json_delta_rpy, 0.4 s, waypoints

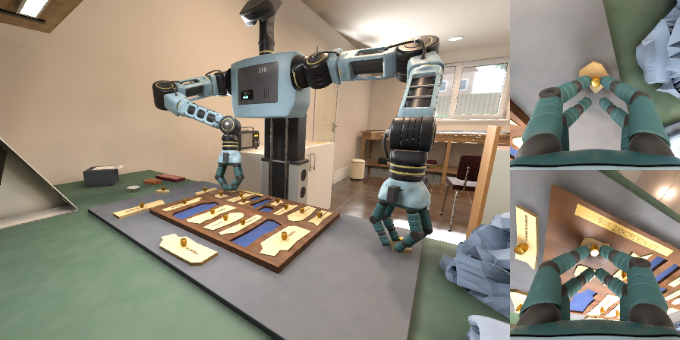R 283 6 51, 15 9 -98, -42 91 2, 12, tips 18 -15 130, 19 14 131, -19 8 129, -19 -8 129. L 331 541 38, 0 0 -100, 35 94 0, 11, tips 19 15 131, 19 -13 131, -19 -13 131, -19 14 131. Base. Camera 866 580 281, -77 -60 -20, -62 79 0

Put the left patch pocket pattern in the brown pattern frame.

{"right": {"position": {"x": 6.5, "y": -13.5, "z": 24.3}, "rotation": {"roll": 0.4, "pitch": -1.6, "yaw": 5.6}, "grip": 0.17, "thumb": {"thumb_x": 0.0, "thumb_y": -3.1, "thumb_z": 0.0}, "index": {"index_x": 0.0, "index_y": 4.2, "index_z": -0.3}, "middle": {"middle_x": 0.0, "middle_y": 8.8, "middle_z": 2.0}, "ring": {"ring_x": 0.0, "ring_y": -8.4, "ring_z": 2.1}}, "left": {"position": {"x": -0.5, "y": 0.1, "z": 6.1}, "grip": 0.00, "thumb": {"thumb_x": 0.0, "thumb_y": -6.8, "thumb_z": -2.6}, "index": {"index_x": 0.0, "index_y": 12.3, "index_z": -5.5}, "middle": {"middle_x": 0.0, "middle_y": 12.5, "middle_z": -5.1}, "ring": {"ring_x": 0.0, "ring_y": -12.1, "ring_z": -5.0}}, "base": {"forward": -0.1, "left": 0.1, "turn_left": 0.0}}
